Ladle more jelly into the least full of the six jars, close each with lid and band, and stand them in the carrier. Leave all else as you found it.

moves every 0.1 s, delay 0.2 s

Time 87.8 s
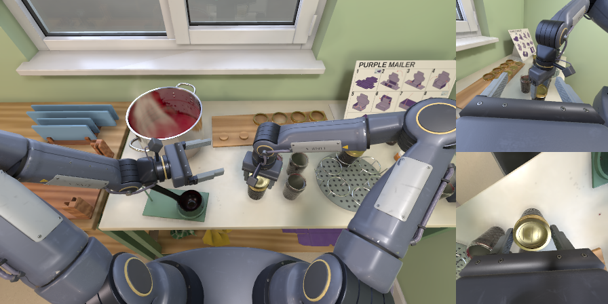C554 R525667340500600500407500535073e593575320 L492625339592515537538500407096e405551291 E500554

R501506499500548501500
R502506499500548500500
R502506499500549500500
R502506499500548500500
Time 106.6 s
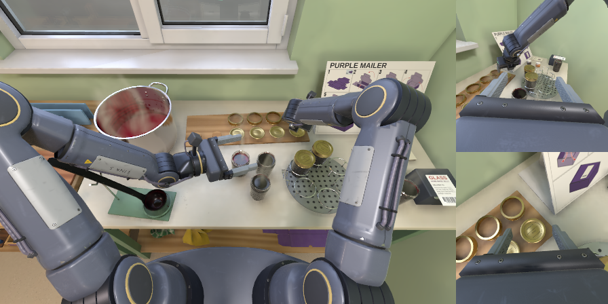C554 R573670409533579551584500445081e573569326 L514625342592515537537500407097e413556305 E500554

R507525508
R502519502
R500513499
R500509499
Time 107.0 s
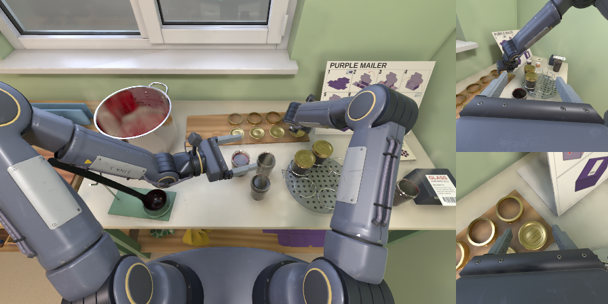C554 R575676413533580551584500445081e573576329 L514625342592515537538500407097e413556305 E500554

hold
R500501499
hold
hold
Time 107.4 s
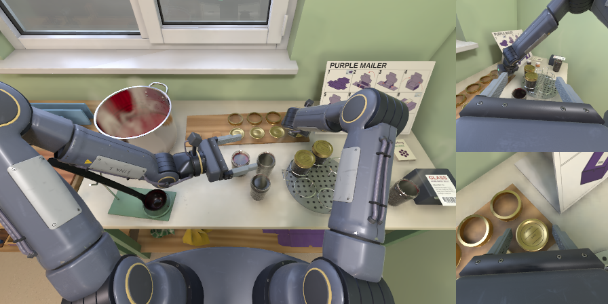C554 R575682413533580551584500445081e572579331 L514625342592515537538500407097e413556305 E500554

hold
hold
R499498499
hold
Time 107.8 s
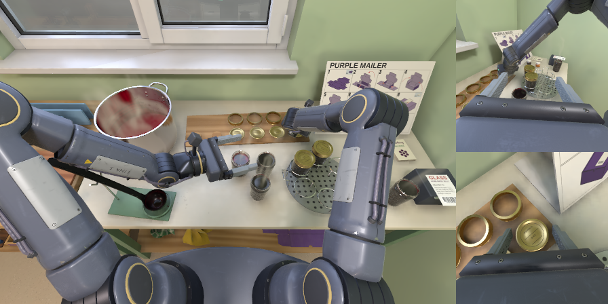C554 R575682413533579551584500445081e572579331 L514625342592515537537500407097e413556305 E500554

hold
hold
R500500499500501500482
hold
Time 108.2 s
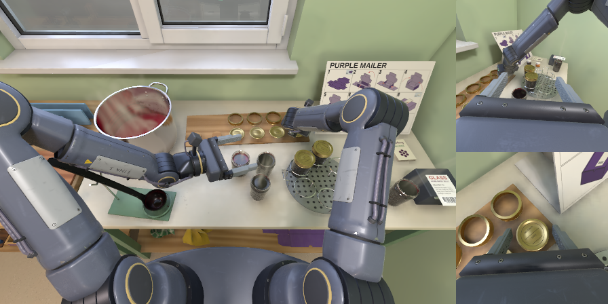C554 R575682413533579551584500445081e572578331 L514625342592515537537500407097e413556305 E500554

hold
hold
hold
hold
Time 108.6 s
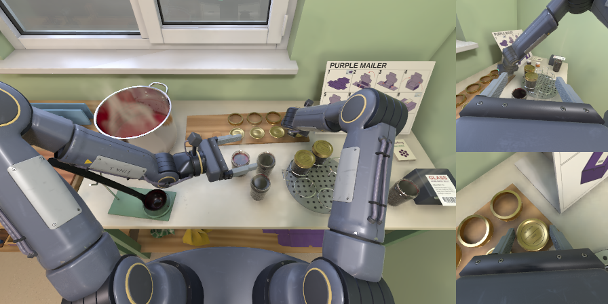C554 R575682413534580550583500445067e572579331 L514625342592515537537500407097e413556305 E500554

R500494499
R500486499
R502477496500503500500
R505468492500508501500
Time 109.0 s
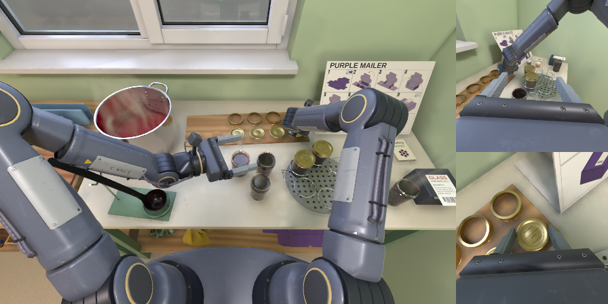C554 R575682413534580550583500445066e572578331 L514625342592515537537500407097e413556305 E500554

R511460484500514500500
R519455473500519500500
R527457462500522500500
R532465455500522500500
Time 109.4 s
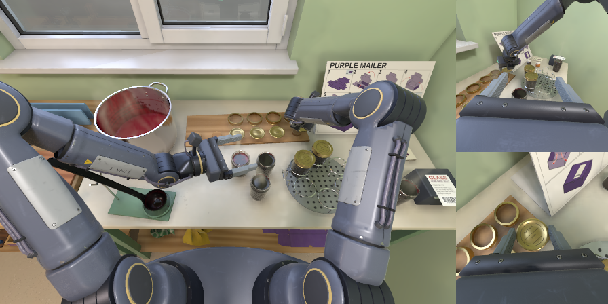C554 R577671411537580548579500438066e573570326 L514625342592515537537500407097e413556305 E500554

R535476451499522500500
R538484447499523500500
R539491445500523500500
R539495444500523500500
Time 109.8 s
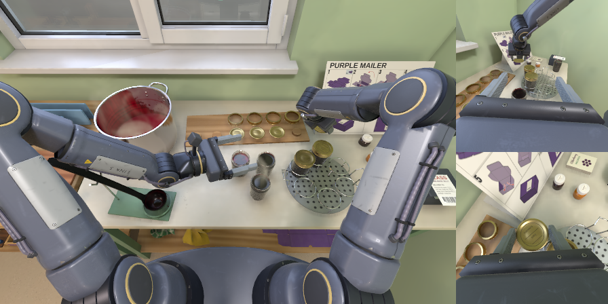C554 R591654392551580532553500415066e577557315 L514625342592515537537500407097e413556305 E500554

R539498443499523500500
R537500444499522500500
R537502445499522499500
R536502445500522499500
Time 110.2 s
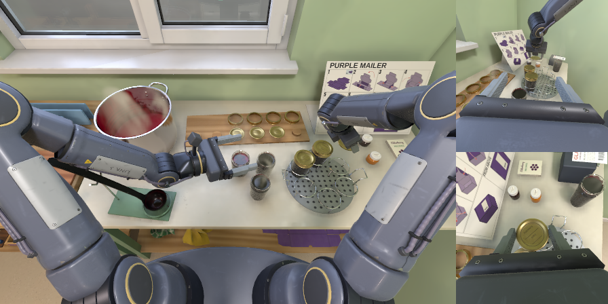C554 R608651369559580513521500402066e581550305 L514625343592515537537500407097e413556305 E500554

R533502449500521500500
R528500457500517500500
R519499470500512500500
R507499487
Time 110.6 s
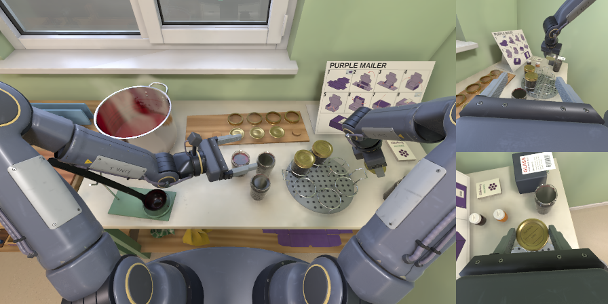C554 R623652346560580494490500401066e585547298 L514625343592515537537500407097e413556305 E500554

R501499496
hold
hold
R514501497
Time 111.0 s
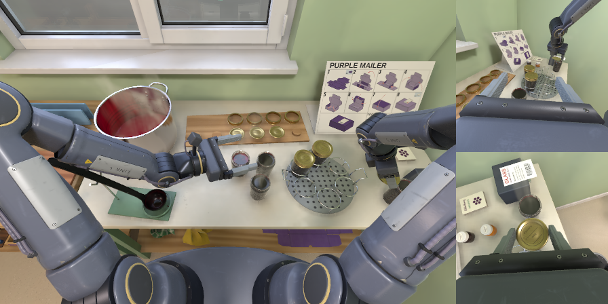C554 R629652339559580488479500402066e587546295 L514625343592515537537500407097e413556305 E500554

R528502494
R536505492
R535506493500500500500
R532508493
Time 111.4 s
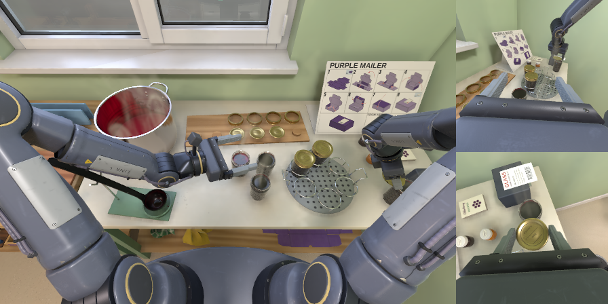C554 R633653338559580487479500402066e589547295 L514625343592515537537500407097e413556305 E500554

R529509493
R517512496
R505513499
R499511499
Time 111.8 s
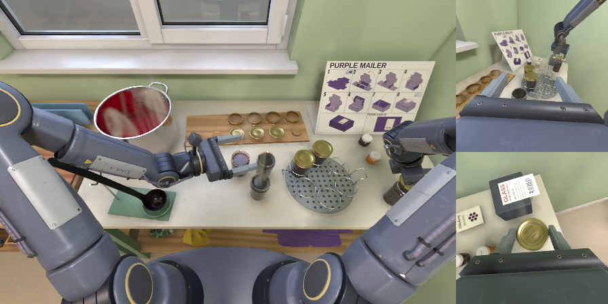C554 R649657335559580487479499402066e593551296 L514625343592515537537500407097e413556305 E500554

R499507499
hold
hold
hold
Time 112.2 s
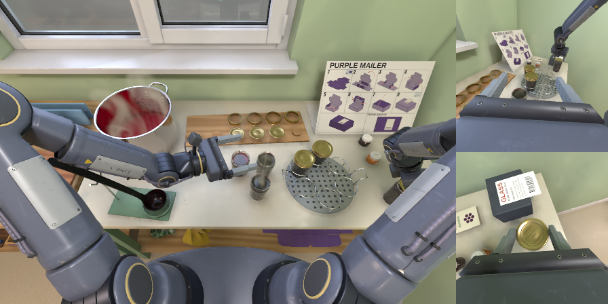C554 R650661335559580487479500402066e594553298 L514625343592515537538500407097e413556305 E500554

R499499499500500500512
hold
hold
hold
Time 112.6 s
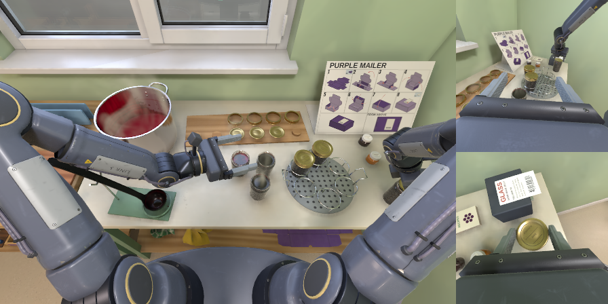C554 R650662335559580487479500402066e594553299 L514625343592515537537500407097e413556305 E500554

hold
hold
R499495499
R499489499
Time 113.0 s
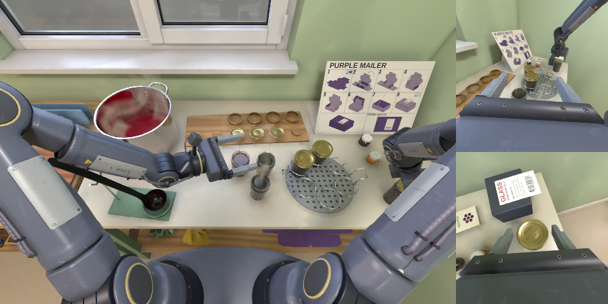C554 R650662335559580487479500402078e594553299 L514625343592515537537500407097e413556305 E500554

R495484505500498500500
R487483516500493501500
R477482529501488502500
R468481539501484503500
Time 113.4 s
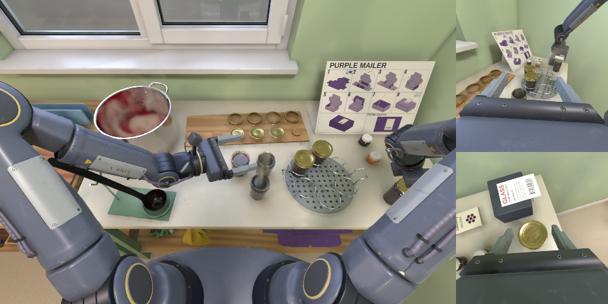C554 R650658336559580488480500402078e594551297 L514625343592515537537500407097e413556305 E500554

R463480546500482503500
R461482549500481503500
R459485552500480503500
R458488551500480502500
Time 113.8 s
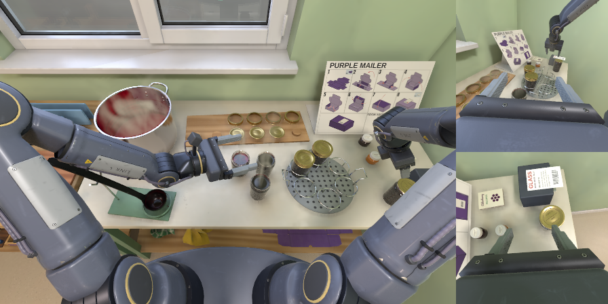C554 R637650352557582501502500400078e590548295 L514625343592515537538500407097e413556305 E500554

R458491551500480502500
R458493551499480503500
R458497551499480503500
R458501551500480502500
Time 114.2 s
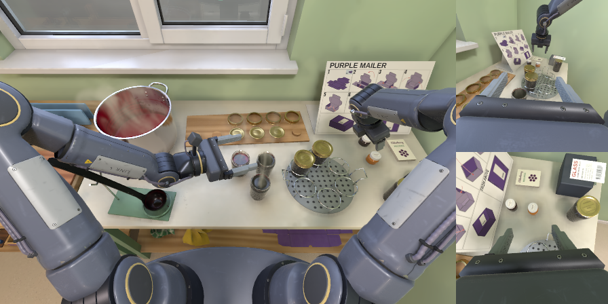C554 R619645374551584517532500405078e587550301 L514625343592515537538500407097e413556305 E500554

R459505550500480501500
R457510551500479501500
R459516548499480502500
R461522547499480502500
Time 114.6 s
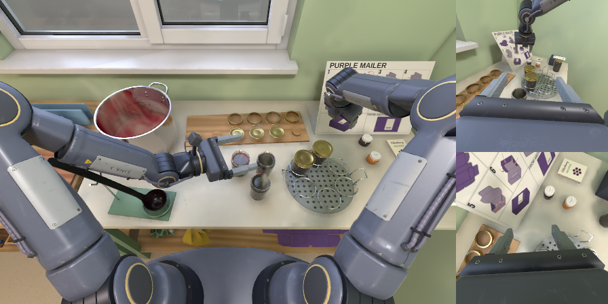C554 R600646397541586529559499419078e584557311 L514625343592515537538500407097e413556305 E500554

R463529544500480501500
R465535540500480500500
R470538535500482500500
R476540529501483501500
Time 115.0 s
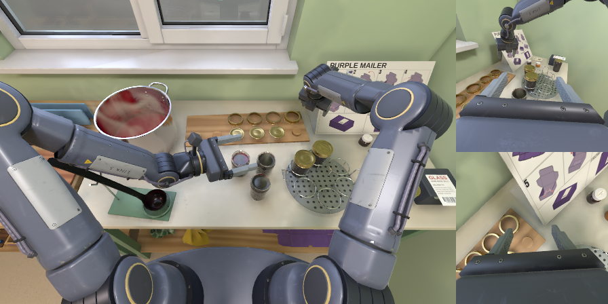C554 R583655417529588538580500440078e580571324 L514625342592515537538500407097e413556305 E500554

R484531518501487501500
R493516507
hold
hold
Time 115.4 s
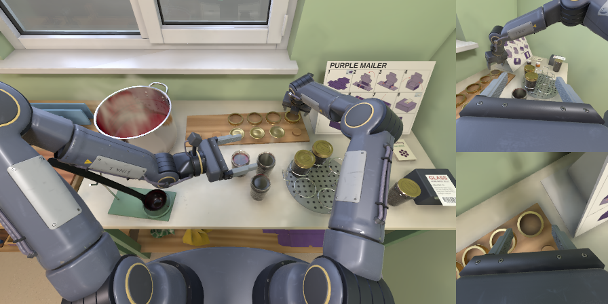C554 R571671430518588544592500462078e576588333 L514625342592515537538500407097e413556305 E500554

hold
R501499499
R501501500
R504510507
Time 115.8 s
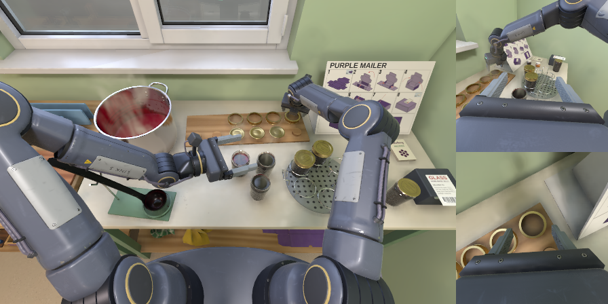C554 R571672430518588545593500463078e576589333 L514625342592515537537500407097e413556305 E500554

R506521513
R505523509
R502518503
R500512499
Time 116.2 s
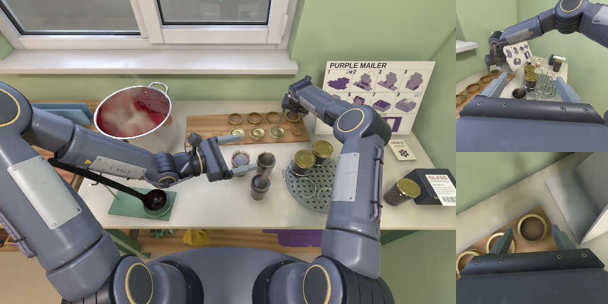C554 R573677433518588544593500462078e575596335 L514625342592515537538500407097e413556305 E500554

R500510498
R500505499
hold
hold
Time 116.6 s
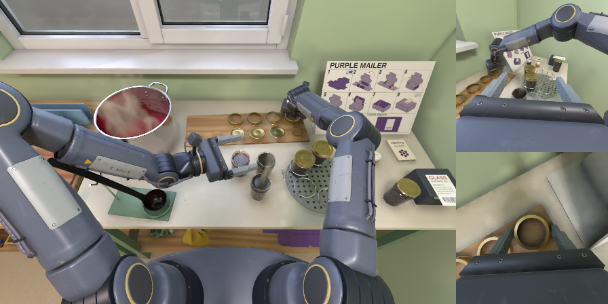C554 R573683434518588544593500463078e574601336 L514625342592515537538500407097e413556305 E500554

hold
R499499499500500500460
R500499499500500500460
R500499498500500500460
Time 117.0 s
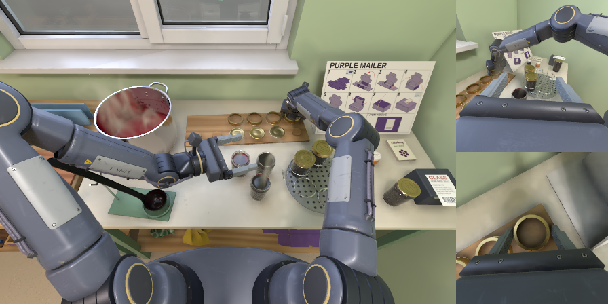C554 R573684434518588544593500462078e574602337 L514625342592515537537500407097e413556305 E500554

hold
R500499499500500500490
R500499499500500500490
R499494499500500500490
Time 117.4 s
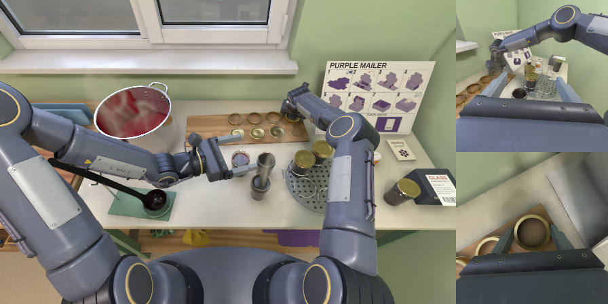C554 R573684434518588544593500462073e574601337 L514625342592515537537500407097e413556305 E500554

R499487499
R500479492500496500500
R502472478500490500500
R505467464500485500500
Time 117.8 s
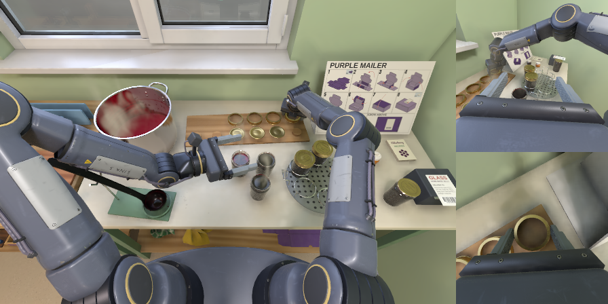C554 R573683434518588544593500463073e574600336 L514625342592515537537500407097e413556305 E500554

R507465455500481500500
R508466451500479500500
R510467449499479500500
R513470447499478500500
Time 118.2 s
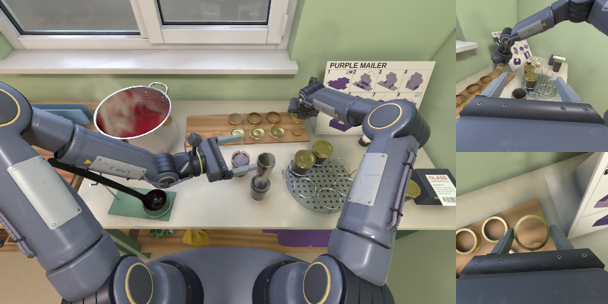C554 R575671424511588547598500478073e588581326 L514625342592515537537500407097e413556305 E500554

R516473446499478501500
R518476444500478501500
R520480445500479501500
R522484446500479500500
